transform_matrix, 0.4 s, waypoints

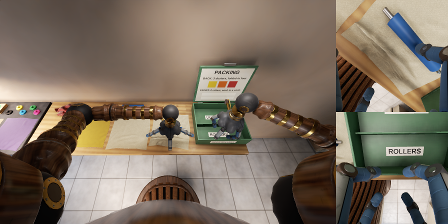R 436 -317 180, 3 0 -100, -71 -70 -3, 70, tips 0 -45 179, 45 0 179, 0 44 178, -45 0 179. L 449 -14 68, 0 0 -100, 100 0 0, 134, tips 0 78 179, 145 0 158, 0 -76 179, -146 0 157. Base. Head 0 56. Camera 107 -2 873, 56 0 -83, 0 -100 0
right matrix: 0.701 -0.713 0.035 0.436 -0.713 -0.701 0.002 -0.317 0.023 -0.026 -0.999 0.180; gripper: 0.070; thumb: 0.000 -0.045 0.179; index: 0.045 0.000 0.179; middle: 0.000 0.044 0.178; ring: -0.045 0.000 0.179
left matrix: -0.002 1.000 -0.005 0.449 1.000 0.002 0.002 -0.014 0.002 -0.005 -1.000 0.068; gripper: 0.134; thumb: 0.000 0.078 0.179; index: 0.145 0.000 0.158; middle: 0.000 -0.076 0.179; ring: -0.146 0.000 0.157
base: 0.000 0.000 0.000
head: -0.001 0.978

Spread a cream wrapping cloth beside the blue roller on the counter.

right matrix: 0.700 -0.713 0.045 0.436 -0.714 -0.701 0.004 -0.317 0.028 -0.035 -0.999 0.180; gripper: 0.069; ring: -0.045 0.000 0.178
left matrix: -0.002 1.000 -0.005 0.449 1.000 0.002 0.002 -0.014 0.002 -0.005 -1.000 0.062; gripper: 0.124; thumb: 0.000 0.071 0.179; index: 0.146 0.000 0.157; middle: 0.000 -0.069 0.179
